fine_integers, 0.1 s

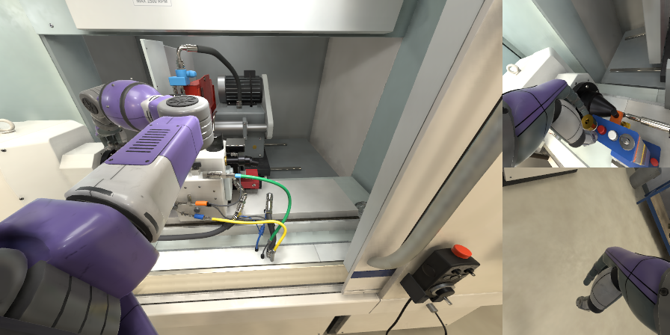R 60 -372 640, -48 4 -88, 68 -62 -40, 13, tips 14 27 125, 15 67 125, 6 43 74, -10 40 66. L 230 746 1180, 1 -1 -100, 1 -100 1, 18, tips 15 -23 125, 16 -70 126, 7 -43 71, -10 -40 63. Base. Head 37 31. Camera 77 54 1456, 68 52 -52, 60 -80 0
5965,-37223,63957,-25507,-12137,6227,1310,1439,2698,12461,1507,6667,12545,620,4349,7417,-980,4016,6563,22959,74581,118035,31335,202,138,1830,1547,-2320,12460,1558,-7000,12572,665,-4298,7054,-972,-4045,6263,0,0,0,6493,5488

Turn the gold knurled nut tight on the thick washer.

5953,-37209,63967,-25511,-12138,6217,1281,1453,2754,12413,1492,6578,12490,634,4322,7402,-978,4016,6572,23023,74647,118035,30525,7255,-27,1858,1522,-2315,12460,1474,-6996,12573,585,-4313,7293,-973,-3973,6552,-1,0,0,6488,5488
